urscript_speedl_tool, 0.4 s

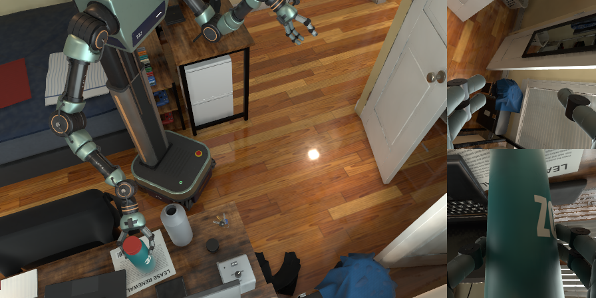R -367 1213 373, 15 57 -81, 98 0 19, 65, tips 0 -42 145, 12 41 147, -12 41 147. L 277 843 1078, 68 63 -37, 38 -74 -56, 79, tips 0 49 145, 12 -47 147, -12 -48 147. Camera 1352, -4 83 56, 100 5 0

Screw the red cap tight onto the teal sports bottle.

speedl(in_tool([0.021, 0.000, 0.015, 0.00, 0.00, 0.00]), a=5) # right
rq_move(153) # right
set_thumb([0.000, 0.000, 0.000]) # right
set_index([0.000, 0.000, 0.000]) # right
set_middle([0.000, 0.000, 0.000]) # right
speedl(in_tool([0.001, 0.001, 0.000, 0.00, 0.00, -0.02]), a=5) # left
rq_move(95) # left
set_thumb([0.000, 0.000, 0.000]) # left
set_index([0.000, 0.000, 0.000]) # left
set_middle([0.000, 0.000, 0.000]) # left
